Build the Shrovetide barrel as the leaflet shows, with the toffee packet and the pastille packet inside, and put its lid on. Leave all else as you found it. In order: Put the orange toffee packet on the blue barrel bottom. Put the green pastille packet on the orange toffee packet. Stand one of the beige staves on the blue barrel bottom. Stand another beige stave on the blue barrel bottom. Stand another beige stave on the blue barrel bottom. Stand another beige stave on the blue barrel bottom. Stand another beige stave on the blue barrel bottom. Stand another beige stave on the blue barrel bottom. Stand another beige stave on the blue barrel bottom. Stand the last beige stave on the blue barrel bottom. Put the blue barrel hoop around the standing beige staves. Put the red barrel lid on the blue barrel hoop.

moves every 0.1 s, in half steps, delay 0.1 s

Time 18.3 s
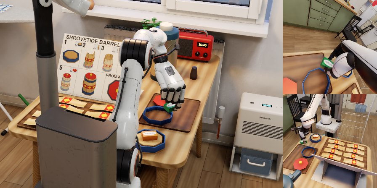C528 R541724655499599511544510411020t521537676i522593678m510563590r486560580l469560572e500632576

R439488407492554505500
R440492410491554504500
R440494410488552504500
R442498414486550503500
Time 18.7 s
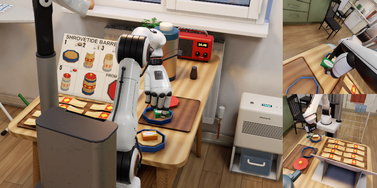C528 R528722636502600507505507400020t521537676i522593678m510563590r486560580l469560572e498626566

R451504426488544504500
R469522451490530505500
R485534475492516505500
R494526491
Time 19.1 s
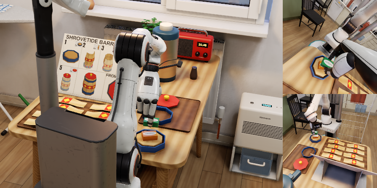C528 R519725622501600501478501402020t521537676i522593678m510563590r486560580l469560572e498624562

R498508496
hold
hold
R501512498
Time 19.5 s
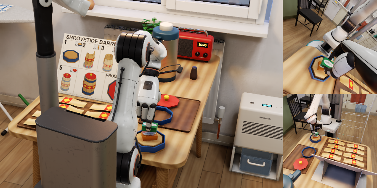C528 R519728622500600499477499403020t521537676i522593678m510563590r486560580l469560572e498624563

R502522497
R502520497
R501512498
R501508498
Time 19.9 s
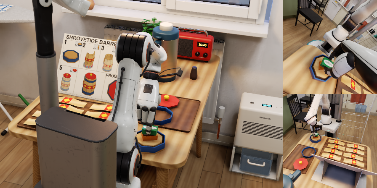C528 R519732622500600499477499403020t521537676i522593678m510563590r486560580l469560572e499625565

R501506498
hold
hold
hold
R499498497501500498500t501506499i500494499
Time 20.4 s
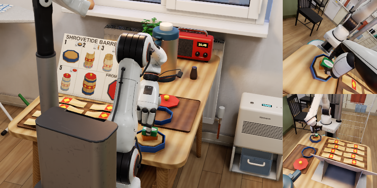C528 R519733622500600499477499403020t521537676i522593678m510563590r486560580l469560572e499625565

Rt500501500i500499500
Rt500499500i500501500
R501498498t500498500i501501500
Rt500498500i500502500
